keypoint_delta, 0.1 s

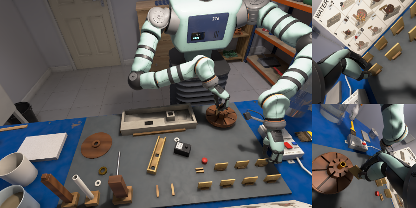R 241 517 550, 0 100 0, 75 -1 -66, 0, tips 13 34 104, 18 46 105, 3 46 105. L 369 583 343, 0 100 0, -7 0 100, 16, tips 13 -25 105, 18 -53 105, 4 -54 105. Base. Camera 650, -5 66 75, 100 7 0

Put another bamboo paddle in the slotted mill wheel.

R500506500500499500500499500t501511496i499493497m500496498 L499500500501499495501499504t500500500i500500500m500499500 B500500500
